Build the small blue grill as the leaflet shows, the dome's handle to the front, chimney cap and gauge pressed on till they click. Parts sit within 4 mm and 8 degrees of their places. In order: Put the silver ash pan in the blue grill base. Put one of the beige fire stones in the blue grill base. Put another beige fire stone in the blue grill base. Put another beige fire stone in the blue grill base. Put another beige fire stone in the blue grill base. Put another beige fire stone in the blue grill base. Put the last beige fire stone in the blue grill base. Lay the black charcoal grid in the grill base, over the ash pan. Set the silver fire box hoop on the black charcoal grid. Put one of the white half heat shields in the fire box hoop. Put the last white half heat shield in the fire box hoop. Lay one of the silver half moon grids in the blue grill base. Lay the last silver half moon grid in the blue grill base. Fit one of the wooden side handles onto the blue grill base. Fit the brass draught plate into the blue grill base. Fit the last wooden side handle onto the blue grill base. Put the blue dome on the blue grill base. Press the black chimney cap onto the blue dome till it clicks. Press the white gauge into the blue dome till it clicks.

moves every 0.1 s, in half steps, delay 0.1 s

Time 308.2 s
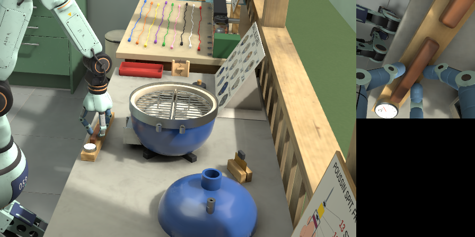C528 R446719634500600500600500491034t500473647i520513646m480513646e402585608

Rt500513500i490493500m509494500
Rt500515499i487492499
Rt500514499i487492498m514493498
Rt500506497i492496496m508496496
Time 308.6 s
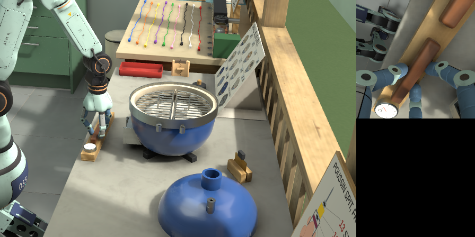C528 R446719634500600500600500491025t500480648i518511648m482511648e402585608

Rt500518490i480487486m519488487
Rt500528481i469480474m529480476
Rt500533478i469478472m530478474
Rt500534476i479478479m522478479
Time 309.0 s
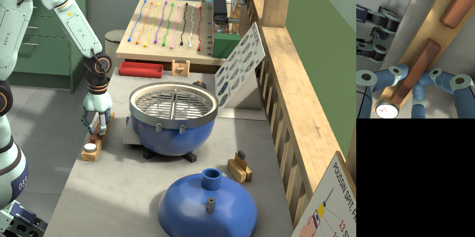C528 R446719634500600500600500491011t500482646i505509641m494509642e402585608

Rt500533478i475479475m526479475
hold
Rt500532479
R500490500
R500470500
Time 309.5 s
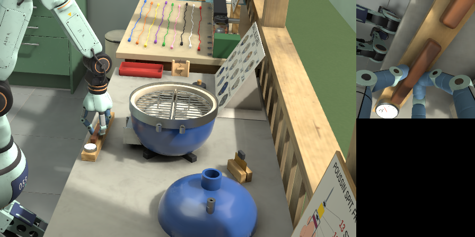C528 R446719634500600500600500491010t500482646i504510641m494510642e402585608

R502448498500498500500
R507430495500494500500
R515412491500490500500
R522394486498484500500
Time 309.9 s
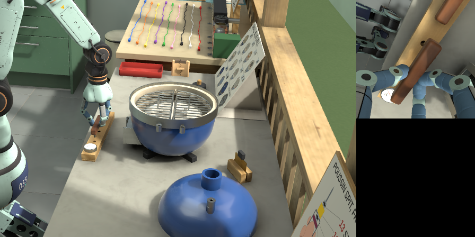C528 R447709633500600500600500493010t500482646i504510641m494510642e394583605

R533388480498474500500
R545396471498464502500
R558408463496456503500
R571416454496448501500
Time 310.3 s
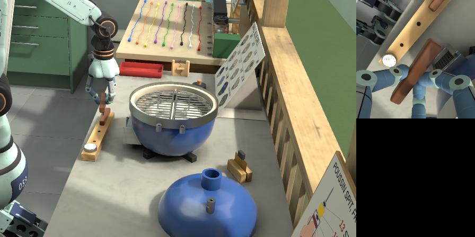C528 R454686629500600499599500512010t500482646i504510641m494510642e383581600

R576434451496442501500
R580452448496438501500
R585464445496436503500
R589466442496434503500
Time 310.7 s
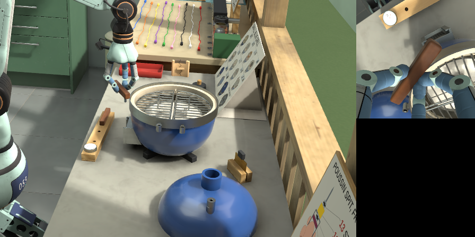C528 R470670618500600497585501552010t500482646i504510641m494510642e388581602

R589466442496434501500
R583468446496436501500
R576482451494442501500
R575502453496444501500
